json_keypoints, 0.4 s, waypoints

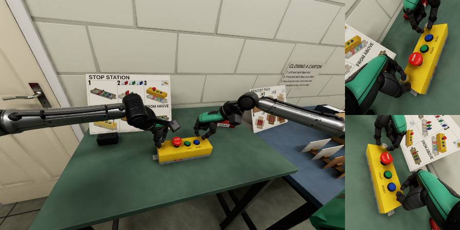R 450 -305 962, 0 0 -100, 80 61 1, 0, tips 22 42 119, 15 67 125, 6 44 65, -10 42 58, -22 41 52. L 476 -124 957, -1 0 -100, -70 71 1, 14, tips 19 -27 124, 15 -67 125, 7 -45 63, -10 -43 56, -22 -42 51. Base. Camera 152 -30 1298, 78 -33 -53, -36 -93 6
{"right": {"points": [449.0, -305.5, 1082.4, 441.6, -311.0, 962.3, 457.5, -298.9, 962.5], "thumb": [22.1, 42.5, 119.0], "index": [15.1, 67.1, 124.8], "middle": [6.2, 44.0, 64.6], "ring": [-10.0, 42.2, 57.8], "little": [-22.1, 41.2, 52.3]}, "left": {"points": [477.4, -124.4, 1077.1, 464.4, -112.3, 957.2, 488.1, -136.3, 957.0], "thumb": [19.5, -27.2, 123.8], "index": [15.1, -66.9, 124.5], "middle": [6.6, -44.8, 62.7], "ring": [-10.3, -42.9, 55.8], "little": [-22.0, -41.8, 50.7]}, "base": [0.0, 0.0, 0.000]}

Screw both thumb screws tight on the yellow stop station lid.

{"right": {"points": [448.5, -314.1, 1078.0, 431.5, -327.2, 958.0, 466.0, -301.2, 958.0], "thumb": [13.8, 21.7, 124.4], "index": [15.1, 68.1, 125.8], "middle": [6.2, 43.1, 70.7], "ring": [-10.0, 40.7, 64.7], "little": [-21.1, 38.8, 57.8]}, "left": {"points": [477.0, -127.3, 1077.4, 467.3, -124.1, 957.4, 486.5, -129.4, 957.4], "thumb": [17.6, -52.0, 115.7], "index": [19.3, -42.2, 116.7], "middle": [6.7, -43.2, 68.2], "ring": [-10.1, -41.0, 61.1], "little": [-21.3, -40.0, 55.0]}, "base": [-0.2, -0.6, -0.002]}
